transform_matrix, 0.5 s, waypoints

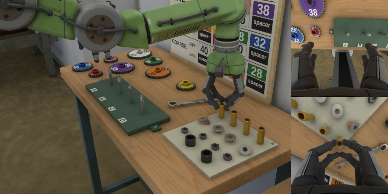R 602 -303 45, 0 0 -100, -64 77 0, 11, tips 18 -13 146, 18 14 146, -18 7 143, -18 -7 143. L 382 70 137, 0 0 -100, 0 -100 0, 126, tips 18 74 147, 18 -74 147, -18 -74 147, -18 74 147. Base. Camera 92 -864 466, 39 79 -47, 88 -47 -7
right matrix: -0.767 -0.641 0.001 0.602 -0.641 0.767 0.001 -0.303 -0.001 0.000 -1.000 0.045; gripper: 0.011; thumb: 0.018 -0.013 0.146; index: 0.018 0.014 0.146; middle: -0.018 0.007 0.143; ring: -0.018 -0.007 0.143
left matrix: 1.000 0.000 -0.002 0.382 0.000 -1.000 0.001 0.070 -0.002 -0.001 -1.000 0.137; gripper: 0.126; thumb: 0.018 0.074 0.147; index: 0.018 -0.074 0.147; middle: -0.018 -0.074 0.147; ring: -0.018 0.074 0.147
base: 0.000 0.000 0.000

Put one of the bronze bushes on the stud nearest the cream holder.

right matrix: -0.869 -0.494 -0.005 0.557 -0.494 0.869 -0.003 -0.273 0.006 0.000 -1.000 0.098; gripper: 0.000; thumb: 0.018 -0.006 0.144; index: 0.018 0.005 0.143; middle: -0.018 0.005 0.143; ring: -0.018 -0.005 0.143
left matrix: 1.000 0.000 -0.003 0.382 0.000 -1.000 0.001 0.070 -0.003 -0.001 -1.000 0.137
